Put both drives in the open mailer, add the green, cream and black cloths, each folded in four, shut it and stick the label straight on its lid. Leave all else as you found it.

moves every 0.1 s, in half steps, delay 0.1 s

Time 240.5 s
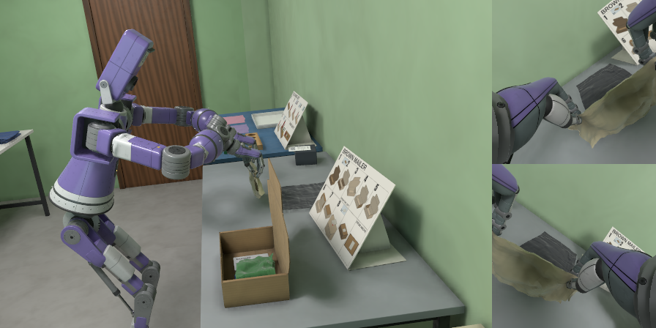C519 R498656669517599501598483508000t516538625i521552626m508549626r487547622e432614598 L494656713517598501402517492000t516462625i521449626m506452626r488453622e416612772

R499506498 L498506501
R497514499 L496514502501500502500
R497526497499500503500 L495522502
R494532496500500504500 L493526503500500504500
R491536495500500504500 L488532503
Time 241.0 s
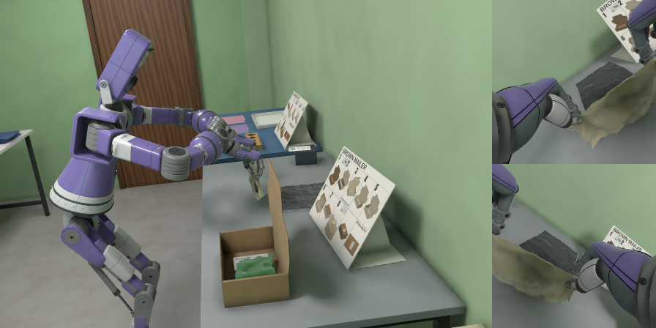C519 R498659669517599501598483508000t516538625i521552626m508549626r487547622e432615598 L494659714517599502402517492000t516462625i521449626m506452626r488453622e416614772

R488538497500500504500 L486536502500500504500
R483538497500500504500e493510494 L480538500500500504500
R479538496500500504500 L476538500500500504500
R473536494 L471538498500500504500
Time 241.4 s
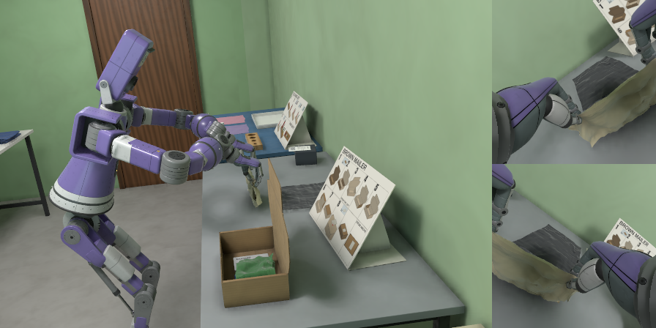C519 R495668668513599501599487508000t516538625i521552626m508549626r487547622e430619597 L490667714513599501401513492000t516462625i521449626m506452626r488453622e413617773

R470534496499500503500 L469534499
R468532497500500504500 L469532499499500503500
R471530498 L468532497e489510509
R468532497 L465532496e488510508
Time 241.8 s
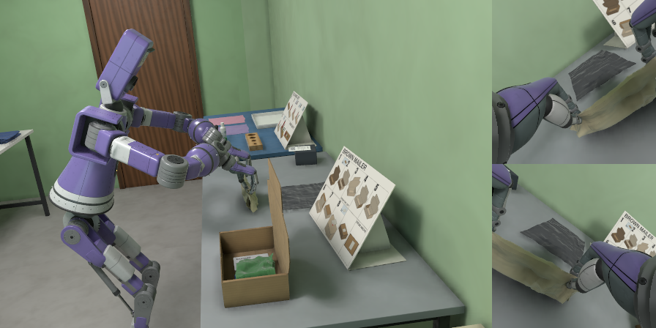C519 R489673667511599501599489508000t516538625i521552626m508549626r487547622e428621596 L484673714511599501401511492000t516462625i521449626m506452626r488453622e411620774

R468530497 L465530496e488512508
R465526496 L464528499
R463528497 L464530499
R464524499 L463526497
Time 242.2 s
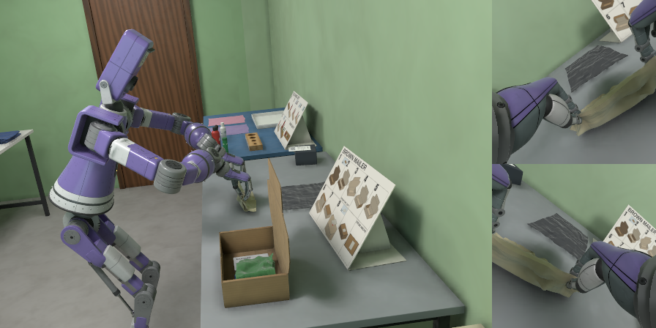C519 R483680667510599501599490508000t516538625i521552626m508549626r487547622e426625594 L477679713511599501401511492000t516462625i521449626m506452626r488453622e409623776

R464526499e489510490 L461528496
R463526497499500498500e487510491 L462526498501500497500
R463524497500500496500e484514490 L461526496
R463522495e483516488 L461524496500500496500
